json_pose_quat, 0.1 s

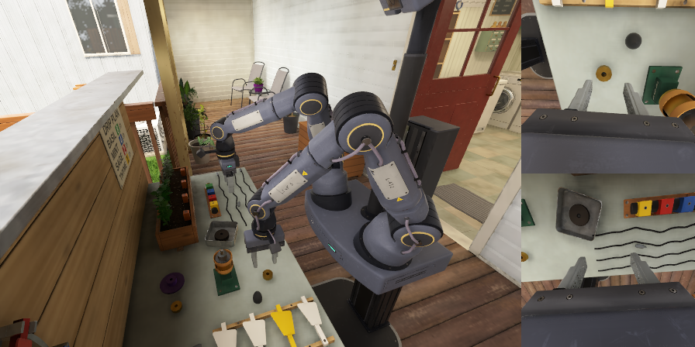R 452 -254 190, 0 0 -100, -1 -100 0, 71. L 412 48 79, 0 0 -100, 100 -8 0, 50. Base. Camera 568 536 690, -26 -83 -50, -95 31 -3
{"right": {"position": [0.452, -0.254, 0.190], "rotation": [0.000, 1.000, -0.003, -0.001], "gripper": 0.071}, "left": {"position": [0.412, 0.048, 0.079], "rotation": [0.001, 0.735, 0.679, 0.001], "gripper": 0.050}, "base": [0.000, 0.000, 0.000]}

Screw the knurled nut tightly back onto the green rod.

{"right": {"position": [0.452, -0.255, 0.191], "rotation": [0.001, 1.000, -0.003, -0.001]}, "left": {"position": [0.405, 0.050, 0.055], "rotation": [0.000, 0.696, 0.718, 0.000], "gripper": 0.047}}
